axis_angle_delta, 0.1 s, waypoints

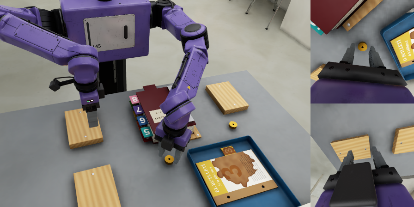R 470 -142 106, 0 0 -100, 100 0 0, 58. L 640 67 38, 0 0 -100, 74 67 -1, 43. Base. Camera 1090 -183 726, -68 28 -68, 33 94 6

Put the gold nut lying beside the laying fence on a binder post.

right position: 0.0 0.0 0.0; rotation: -0.78 -0.44 0.45 0.3
left position: 0.0 0.0 -2.2; rotation: -0.01 -0.07 -1.00 0.7
